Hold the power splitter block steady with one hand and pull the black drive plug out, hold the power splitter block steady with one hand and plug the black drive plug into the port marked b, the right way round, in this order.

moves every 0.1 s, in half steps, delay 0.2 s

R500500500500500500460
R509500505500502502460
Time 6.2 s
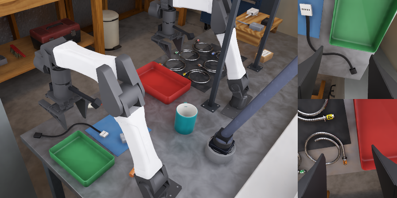C539 R537669533499600500440499420075 L448668414500600500440500420075

R524500516501504504460
R546498519504508511460
R566498518508510515474
R583494500515512518500
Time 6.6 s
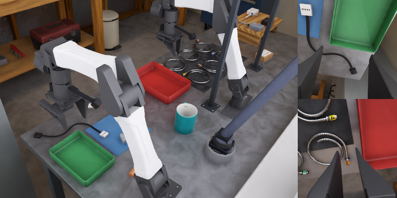C539 R541669535497600501438499422005 L448668414500600500440500420075

R590490479521512521500
R591480459527514524500
R587470448529514524500
R579462443531514525500
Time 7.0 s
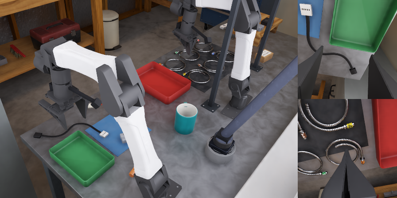C539 R558666533484598514432500427000 L448668414500600500440500420075

R572456440532514527500
R564450437532516527500
R556450435532514529500
R554450433530512529500
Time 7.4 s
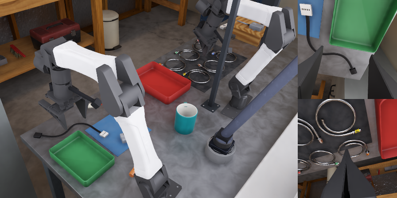C539 R572658521471589535426502433000 L448668414500600500440500420075

R555450427528508530500
R556452423523502534500
R552456421519492535500
R544466424514480530500
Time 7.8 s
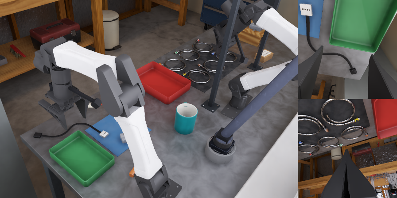C539 R582648508457574552422498438000 L448668414500600500440500420075

R536476437512470526500
R529486452509466520500
R523496465508464513500
R512498471509464509500
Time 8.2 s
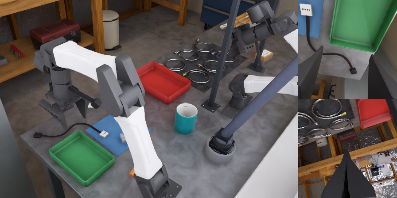C539 R588642496435559548435491425000 L448668414500600500440500420075

R506502475507462507500
R502504476505462505500
R502504474504460503500
R502504474504460501500
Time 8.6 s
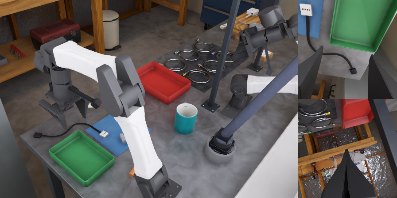C539 R589642490422553532458492410000 L448668414500600500440500420075

R502506472502460500500
R502506470502460502500
R504506470500460502500
R506506471500458500500
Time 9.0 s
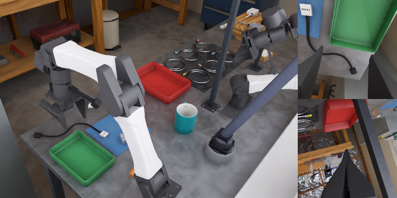C539 R589642485415551511483493402000 L448668414500600500440500420075

R507504469500458500500
R507502467500458500500
R509502467500458500500
R511500469500458502500
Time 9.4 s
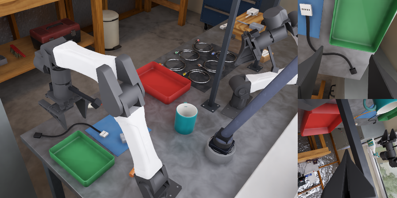C539 R590643478415551487510492401000 L448668414500600500440500420075

R512500471500458502500
R512498471498458502500
R512496471498458502500
R513494470497456504500
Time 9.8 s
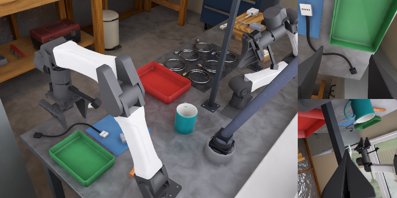C539 R592642472421550463537490408000 L448668414500600500440500420075

R511494469497458504500
R509492465497456504500
R506488462497456504500
R496486459499456504500
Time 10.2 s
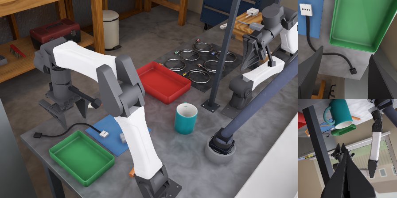C539 R594641466434548442561489421000 L448668414500600500440500420075

R487486454499458504500
R469490447503464505500
R461496448505474505500
R471498463504488503500
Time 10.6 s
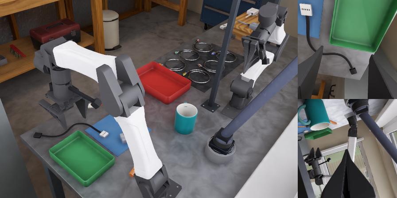C539 R592639458452546426581492442000 L448668414500600500440500420075

R486500484
hold
hold
hold
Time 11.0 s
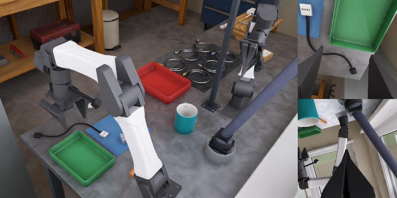C539 R588638453454546424584494446000 L448668414500600500440500420075

R489502476504498499500
R474502454508496499500
R452506440518498505500
R436510442525500510500
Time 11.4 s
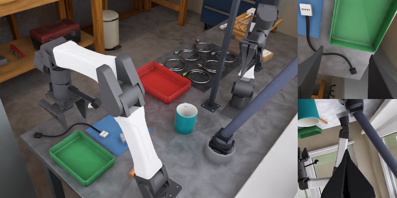C539 R586638449454548425583493445000 L448668414500600500440500420075

R422512442532502515500
R414512441536504517500
R408510438538504520500
R406512440538504520500
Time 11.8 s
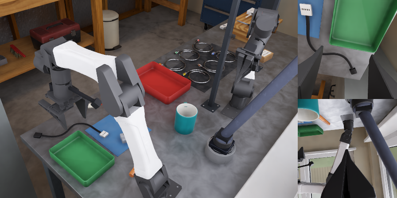C539 R573641438449558437582510443000 L448668414500600500440500420075

R404514437538502518500
R404512437536502519500
R406514436536500519500
R410516436535498521500
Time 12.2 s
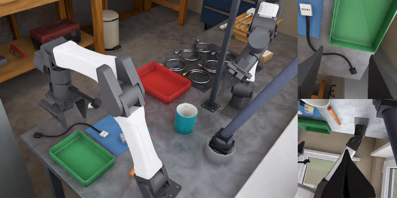C539 R556643427440565453577532445000 L448668414500600500440500420075

R414518437537496522500
R418518441538496520500
R421520448538496520500
R424524454536498517500 L502500500500502500463
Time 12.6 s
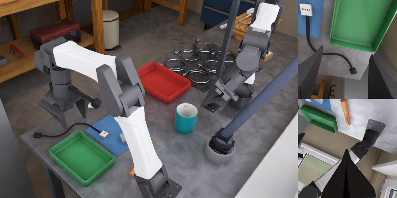C539 R540646416432566469572554456000 L448668414500600500440500420075

R429532461536498517500 L517502509498506500500
R434542466536498517500 L536502517496514497500
R431554478536500517500 L562506529495524495500
R425564491536500515500 L580508536493532495500
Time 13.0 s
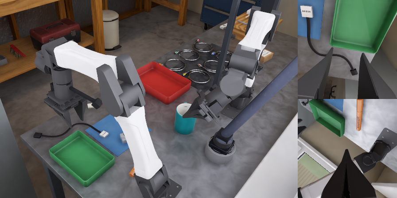C539 R528652409424563483565571472000 L451668416501600499437500422038

R424574509538500516500 L591512542491536495500
R424578523536500515500 L595516544491538495500
R418574534532500517500 L597522545491538495500
R409564539526500518500 L595528542493538495500
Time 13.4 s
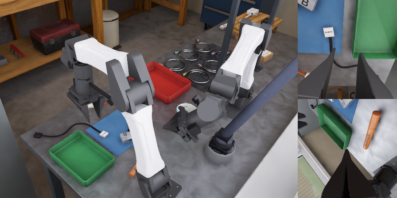C539 R515665409418557498557581491000 L467671423504600494422499437038

R405558543514500516500 L593536540493534495500
R411554543502502514500 L590544535493532495500
R433550543495504509500 L571548527492524497500
R458544538493506505500 L548544517496514497500
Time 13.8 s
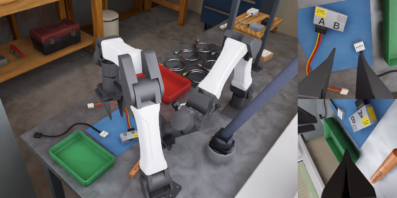C539 R498676416412548504548588499000 L484677431505599488410500457038

R480532523494506501500 L525530510498506498500
hold
L504506501
hold
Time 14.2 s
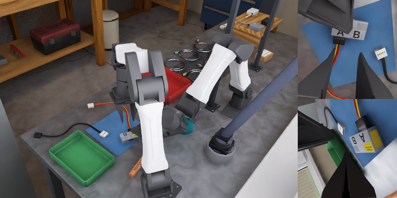C539 R493682422412546505546589494000 L490682433506599486407500464038

R498506498 L502506500
R489526490500500500500 L505516505500498498500
R480544483500502502500 L509530507501498494500
R480542485 L511540506499498494500
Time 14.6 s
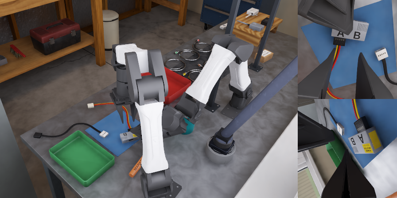C539 R492683421412547505546588494000 L491683433506599486407500464038

R489530492498502500500 L513544506499498494500
R505538493498496490500 L509544505501498494500
R522562491499488478500 L507544507501498494500
R530582488499484465500 L505538505
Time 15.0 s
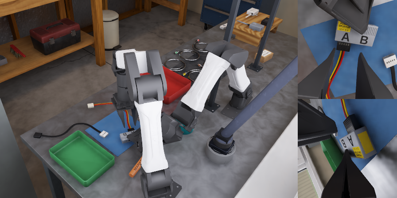C539 R489688419411545506545589493000 L492691434510598486407504463038

R540604488500480456500 L503530505
R555626486498476443500 L502518502
R567642486497472435500
R569644486498472433500
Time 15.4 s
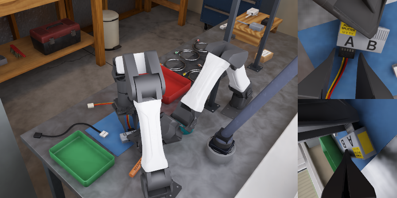C539 R490689419412546505546589494000 L493696435511598486407505463038

hold
R567630484
hold
L502502500500498498491
R567630484 L502502502
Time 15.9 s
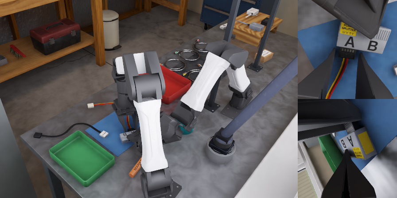C539 R490691419413548505548587495000 L493696435511598486407505463038

R569632484495476437500 L501500504500500500500
hold
L500500502500500500500
hold
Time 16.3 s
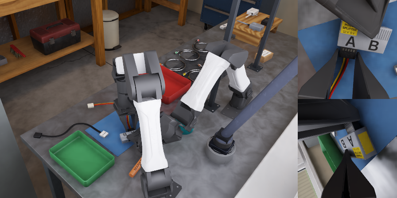C539 R490691419413549505549587495000 L493696435511598486407505463029

L500500500500500500471
hold
hold
hold
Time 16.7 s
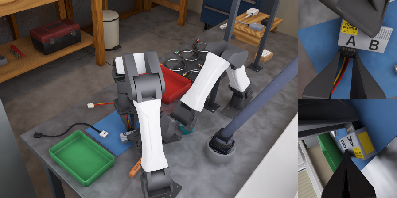C539 R490691418413548504548587495000 L493696436511599487407505463022

R570632480493474436500 L496502512506500501500
R573632474491472436500 L489506533515500506500
R574632466489470436500 L482510554525500510500
R574636462488468433500 L472512577534500513500
R575636458488466433500 L465514600544500517500
R577638455486464431500 L456514621556500520500
R578642453 L449516638563500523500
R580644451484464429500 L446514648567500524500
R582644451 L457508613548500517500
R586646454484464427500 L460506607546500517500
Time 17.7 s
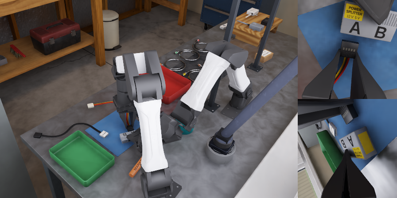C539 R490691418413549503548587495000 L489697445505600502407506464022

R583644456484464429500 L470506578532500513500
R577640455484464431500 L487504536512500504500
R575638460486468433500 L493502507498500500500
R574638466490470434500 L501498478483502493500
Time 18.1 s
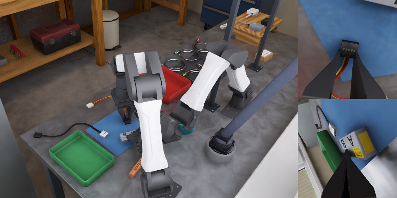C539 R490691418413549503549587495000 L487697451502599510407506464022

R572638478492474434500 L506492446471502490500
R570634488495476437500 L505488424464500487500
R570634492495478437500 L498490429470500487500
L487496452
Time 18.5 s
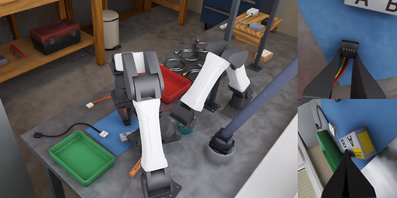C539 R490691418413549504549587496000 L488696444507600497407505463022

R571632486 L484502473
L488506484
L494506489
hold
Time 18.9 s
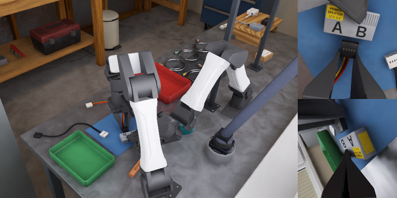C539 R490691419413549504548587495000 L486696436511598486407505462022

hold
hold
L496498501510500503500
L494498501517500507500
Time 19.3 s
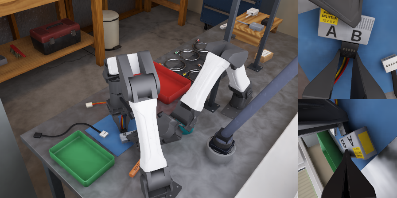C539 R490691419413549504548587495000 L485697435512598486408506462022

L494498497515500506500
L497500493510500503500
L499500492
R570634488497478437500 L504498486498500498500
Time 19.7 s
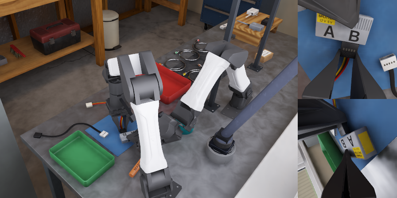C539 R490691419413549504548587495000 L484697434508600495407505462022

R569632498501480437500 L516492460485500492500
R565628510503484440500 L531484430470500487500
R564624518507488440500 L541470399456502481500
R565622528510492443500 L551456372443502475500
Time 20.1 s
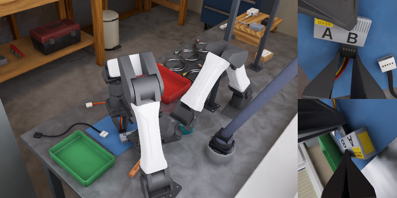C539 R490691419413549504548587495000 L485696433508600495408506462022

R564620534512494443500 L559446361435502472500
R565618540514496443500 L566438352430502469500
R564618544516496444500 L569432348428502469500
R566618548518498444500 L570426342424500467500
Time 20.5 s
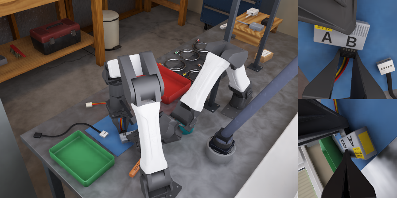C539 R490692420413549505549587495000 L485697431509599493407505462022

L567424344424500467500
L569424344
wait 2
R566620534512492443500 L557440375437500473500
R566620522508488443500 L546454406453500479500
R567624510505484440500 L534470432466500485500
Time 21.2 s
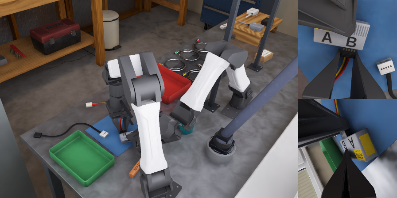C539 R490692420413549505549587495000 L486697431509599493407505462022

R569628500501482439500 L520482460481500491500
R566626490499478441500 L505492491496500497500
R563620481494476443500 L493498517510498503500
R558614478494476445500 L487500530515498506500
R554608478495478449500 L485502532515500506500
R549598485497482455500 L492500515508500503500
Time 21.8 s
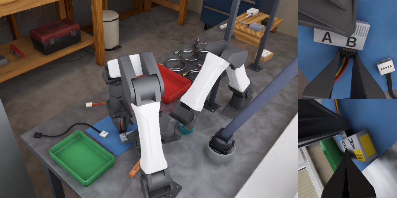C539 R489690419412547503547588495000 L485697433508600496407506463022

R539586494500486462500 L500496500500500500515
R531566496500490470500 L503496496
R522544499501494480500 L500494498500500500517
R514522504499500490500 L498484500
R509502507501504496500 L498466502500500500513
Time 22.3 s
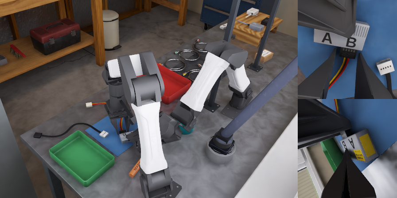C539 R489689419411546504545589494000 L485696432508600495407506463041

R511480506502504498500 L496440499
R518458499501502496522 L495418495500500500505
R531440484 L493414491
R540434476498500500523 L493424491
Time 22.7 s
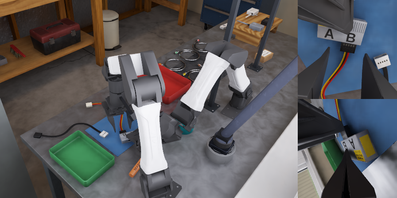C539 R490686420411545507544589494000 L485689432508600495408506462059

R542444476 L495452493
R537458481
R524474487500502500500 L498492500
L498496500
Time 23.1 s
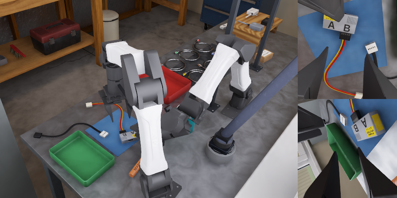C539 R497675416411546506545589493034 L484677431509599495408506462059

hold
R500494502
hold
hold
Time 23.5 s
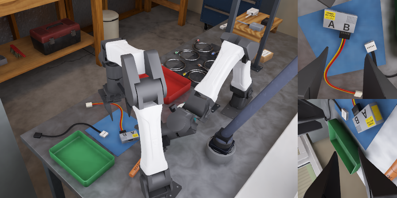C539 R499674414411546506546589493034 L484677431508600495408506462059

hold
hold
hold
hold
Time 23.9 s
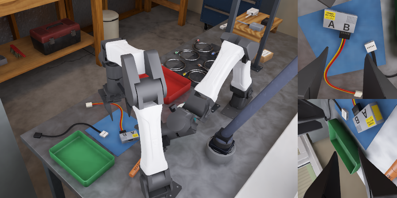C539 R499673414411546506546589493034 L484677431509599495408506462059

hold
hold
hold
hold
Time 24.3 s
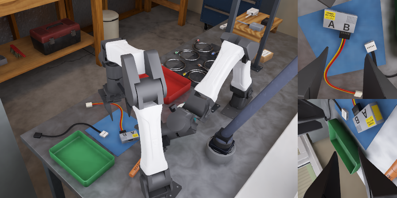C539 R499673414411546506546589493034 L484677431509599495408506462059

done
